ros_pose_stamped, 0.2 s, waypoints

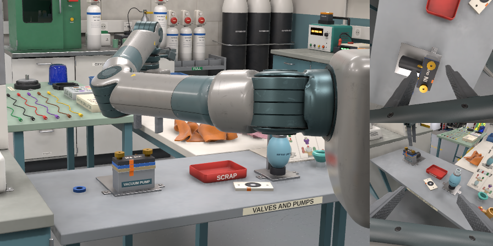R 536 -61 275, 44 74 -51, 85 -53 -3, 128. L 679 511 183, 2 -1 -100, -63 -78 0, 70. Base. Camera -1016 413 568, 98 0 -22, 0 -100 2
right_pose: {position: {x: 0.5356, y: -0.0609, z: 0.2750}, orientation: {x: -0.764, y: -0.416, z: -0.424, w: 0.253}}
right_gripper: {position: 0.1280}
left_pose: {position: {x: 0.6786, y: 0.5109, z: 0.1825}, orientation: {x: 0.943, y: -0.332, z: 0.009, w: 0.003}}
left_gripper: {position: 0.0696}
base: {forward: 0.0000, left: 0.0000, turn_left: 0.000}

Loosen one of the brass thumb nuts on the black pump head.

right_pose: {position: {x: 0.5355, y: -0.0601, z: 0.2751}, orientation: {x: -0.764, y: -0.416, z: -0.424, w: 0.253}}
left_pose: {position: {x: 0.6786, y: 0.5126, z: 0.1720}, orientation: {x: 0.943, y: -0.332, z: 0.001, w: -0.002}}
